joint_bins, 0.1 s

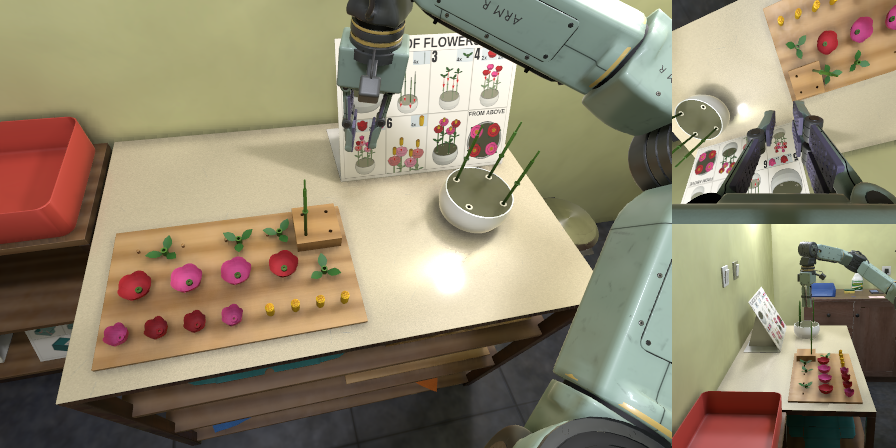R joints 29 117 -76 93 -62 101 -110, 669 194 265, 0 0 -100, 0 100 0, 22. Torso joints 617. Base. Camera 229 197 629, 59 3 -81, 13 -99 6

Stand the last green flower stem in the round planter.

120 127 127 130 128 126 138 47 128 128 128 128
